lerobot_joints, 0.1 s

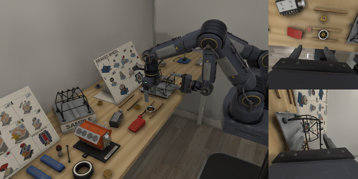R joints -39 75 -7 117 -144 97 83, 511 3 103, 100 0 2, -2 0 100, 70. L joints 15 30 12 89 -30 63 10, 502 300 146, 0 0 -100, 1 -100 0, 78. Torso joints 503. Base. Camera 43 1166 751, 47 -73 -50, -85 -53 -3
{"right_j1.pos": -38.7, "right_j2.pos": 74.9, "right_j3.pos": -7.1, "right_j4.pos": 116.9, "right_j5.pos": -143.6, "right_j6.pos": 96.6, "right_j7.pos": 82.5, "right_grip.pos": 64, "left_j1.pos": 15.3, "left_j2.pos": 30.3, "left_j3.pos": 12.3, "left_j4.pos": 88.9, "left_j5.pos": -29.6, "left_j6.pos": 62.6, "left_j7.pos": 9.9, "left_grip.pos": 71, "t1.pos": 503.3, "forward.pos": 0.0, "left.pos": 0.0, "turn_left.pos": 0.0}

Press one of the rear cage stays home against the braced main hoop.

{"right_j1.pos": -40.4, "right_j2.pos": 75.2, "right_j3.pos": -7.6, "right_j4.pos": 118.0, "right_j5.pos": -142.0, "right_j6.pos": 97.0, "right_j7.pos": 83.9, "right_grip.pos": 64, "left_j1.pos": 15.4, "left_j2.pos": 30.3, "left_j3.pos": 12.3, "left_j4.pos": 89.0, "left_j5.pos": -29.6, "left_j6.pos": 62.6, "left_j7.pos": 9.9, "left_grip.pos": 71, "t1.pos": 503.3, "forward.pos": -0.1, "left.pos": 0.1, "turn_left.pos": 0.0}
